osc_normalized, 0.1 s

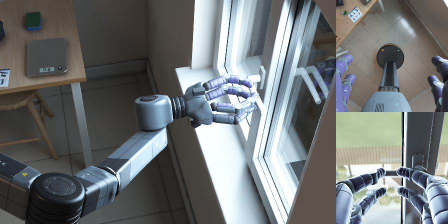R 684 -728 1339, 70 -71 0, 71 70 1, 20, tips 22 -21 176, 22 19 175, -22 20 176, -22 -20 176. L 450 -21 1570, 0 0 -100, 0 -100 0, 151, tips 22 88 176, 22 -88 176, -22 -88 176, -22 88 176. Camera -279 -1078 2431, 55 35 -76, 53 -84 1

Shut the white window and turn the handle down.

[0.036, -0.030, -0.020, 0.022, -0.024, 0.004, 0.65, 0.000, 0.000, 0.000, 0.000, 0.000, 0.000, 0.000, 0.000, 0.000, 0.000, 0.000, 0.000, 0.000, 0.000, 0.000, 0.000, 0.000, 0.000, -1.00, 0.000, 0.000, 0.000, 0.000, 0.000, 0.000, 0.000, 0.000, 0.000, 0.000, 0.000, 0.000]
